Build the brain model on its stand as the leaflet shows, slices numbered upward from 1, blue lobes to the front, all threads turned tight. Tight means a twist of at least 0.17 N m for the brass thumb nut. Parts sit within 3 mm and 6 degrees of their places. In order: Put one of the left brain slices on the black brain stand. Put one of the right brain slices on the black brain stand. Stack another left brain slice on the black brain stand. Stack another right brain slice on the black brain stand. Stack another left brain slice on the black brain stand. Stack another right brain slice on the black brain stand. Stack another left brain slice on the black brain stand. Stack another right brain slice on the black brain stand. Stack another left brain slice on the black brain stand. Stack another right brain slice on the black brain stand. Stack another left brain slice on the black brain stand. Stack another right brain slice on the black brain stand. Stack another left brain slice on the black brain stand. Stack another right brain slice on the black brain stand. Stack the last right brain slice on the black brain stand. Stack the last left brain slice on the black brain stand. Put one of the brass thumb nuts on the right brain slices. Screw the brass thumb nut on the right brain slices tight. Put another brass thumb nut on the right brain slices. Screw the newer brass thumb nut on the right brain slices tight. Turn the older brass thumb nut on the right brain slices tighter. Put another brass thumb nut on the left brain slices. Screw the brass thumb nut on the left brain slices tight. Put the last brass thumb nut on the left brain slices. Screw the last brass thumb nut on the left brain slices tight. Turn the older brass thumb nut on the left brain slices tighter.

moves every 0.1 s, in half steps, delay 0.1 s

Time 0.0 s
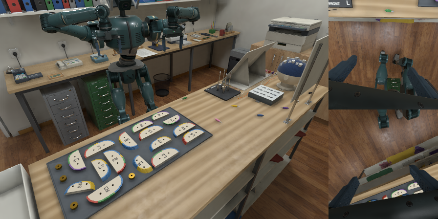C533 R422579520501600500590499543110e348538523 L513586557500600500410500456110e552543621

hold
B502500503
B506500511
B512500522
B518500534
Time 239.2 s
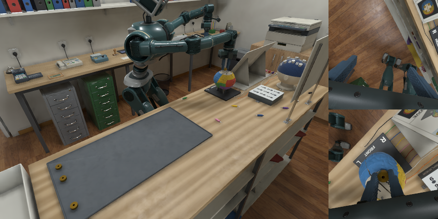C533 R602618552500600500600500505022e539567511 L581590634501600500488500401110e543559695

R498502500500614500500
R498502500500616500500
R498502500500616500500
R498502500500614500500
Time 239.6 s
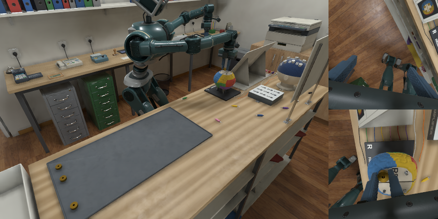C533 R602618552500600500567500426022e539567511 L581590634501600500488500401110e543559695

R498502500500614500500
R498502500500614500500
R498502500498614500500
R496502500498614500500
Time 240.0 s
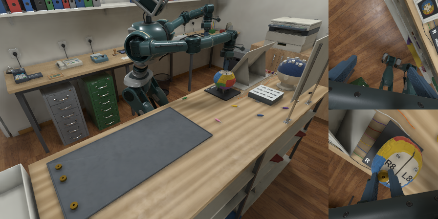C533 R602618552500600500486500401022e539567511 L581590634501600500488500401110e543559695

R496502502500614500500
R498502502500616500500
R498502502500616500500
R498502502500614500500
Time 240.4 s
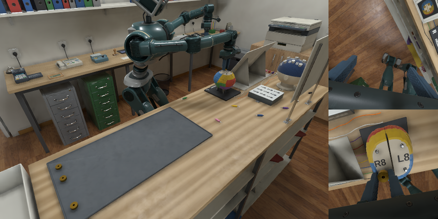C533 R602618551500600500415500448022e539566511 L581590634501600500488500401110e543559695

R498502502500614500500
R498502502500614500500
R498502502500614500500
R498502502500606500500
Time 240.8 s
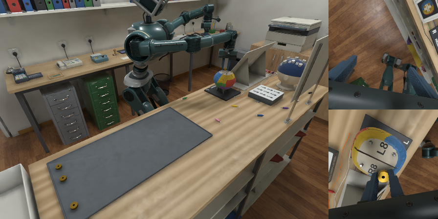C533 R602618551500600500405500532022e539565511 L581590634501600500488500401110e543559695

R498502502500566500500
R500502502500522500500
hold
hold
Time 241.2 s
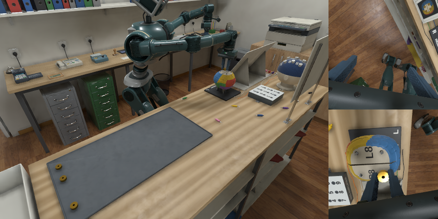C533 R602618551500600500426500567022e539565511 L581590634501600500488500401110e543559695

R500502502500450500510
R500502502500400500507
R500502500500382500500
R500500500500382500500
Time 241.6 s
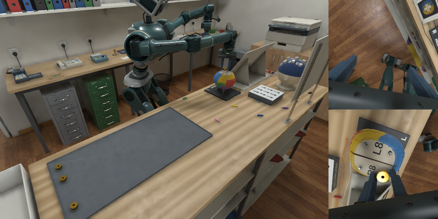C533 R602618552500600500403500525029e539566511 L581590634501600500488500401110e543559695

R500500500500384500500
R500500500500384500500
R500500500500382500500
R500500500500382500500
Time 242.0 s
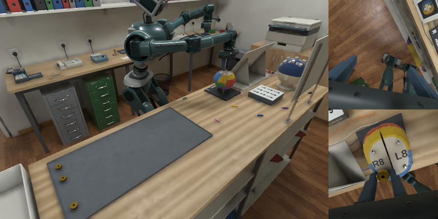C533 R602618552500600500420500440029e539566511 L581590634501600500488500401110e543559695

R500500500500384500500
R500500500500384500500
R500500498500384500500
R500500498500384500500
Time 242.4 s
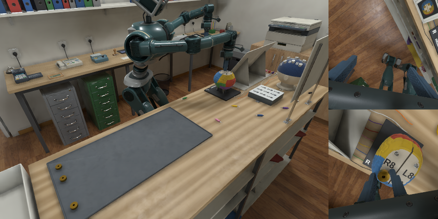C533 R602619552500600500497500400029e539567511 L581590634501600500488500401110e543559695

R500500500500382500500
R500500500500384500500
R500500500500384500500
R500500500500384500500
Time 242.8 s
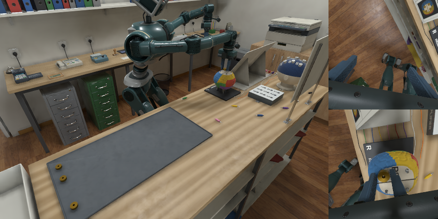C533 R602619552500600500576500435029e539567511 L581590634501600500488500401110e543559695

R500500500500384500500
R500500500500384500500
R500500500500382500500
R500500500500382500500
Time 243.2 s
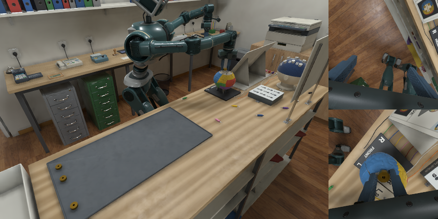C533 R602618552500600500598500519029e539568511 L581590634501600500488500401110e543559695

R500500500500384500500
R500500500498384500500
R500500500498384500500
R500500502500382502500
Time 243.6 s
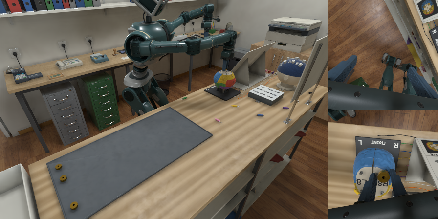C533 R602618552500600500546500589029e539568510 L581590634501600500488500401110e543559695

R500500500500382502500
R500500500500392500500
R500500500500434500500
R500500500500478500500
